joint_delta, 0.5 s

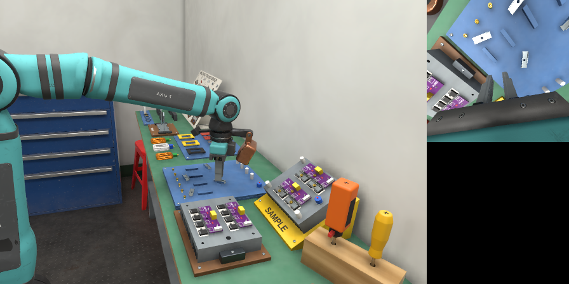R joints 32 -1 106 0 74 40, 554 -306 67, -1 0 -100, 95 32 -1, 21. Base. Camera -185 -689 497, 82 45 -36, 49 -87 3

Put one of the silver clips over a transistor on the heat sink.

R445545481503470660500 B500500500
